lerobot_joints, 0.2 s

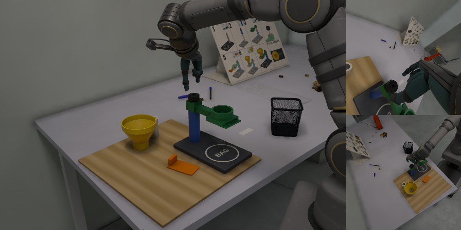R joints 25 23 15 83 -45 72 92, 499 -209 212, 0 0 -100, 0 -100 0, 37, tips 13 5 105, 13 72 105, 5 37 62. Torso joints 451. Base. Camera 84 578 532, 47 -77 -43, -86 -51 -5
{"j1.pos": 25.0, "j2.pos": 23.1, "j3.pos": 15.0, "j4.pos": 83.2, "j5.pos": -44.8, "j6.pos": 72.1, "j7.pos": 92.0, "grip.pos": 46, "thumb_x.pos": 12.6, "thumb_y.pos": 4.7, "thumb_z.pos": 104.6, "index_x.pos": 13.0, "index_y.pos": 72.5, "index_z.pos": 105.2, "middle_x.pos": 5.1, "middle_y.pos": 36.8, "middle_z.pos": 62.3, "t1.pos": 451.1, "forward.pos": 0.0, "left.pos": 0.0, "turn_left.pos": 0.0}

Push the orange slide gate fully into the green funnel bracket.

{"j1.pos": 20.6, "j2.pos": 21.9, "j3.pos": 16.1, "j4.pos": 84.3, "j5.pos": -44.5, "j6.pos": 76.2, "j7.pos": 97.0, "grip.pos": 30, "thumb_x.pos": 13.6, "thumb_y.pos": 18.7, "thumb_z.pos": 103.6, "index_x.pos": 14.0, "index_y.pos": 58.5, "index_z.pos": 104.1, "middle_x.pos": 5.1, "middle_y.pos": 36.8, "middle_z.pos": 60.3, "t1.pos": 451.0, "forward.pos": -0.1, "left.pos": 0.0, "turn_left.pos": 0.0}
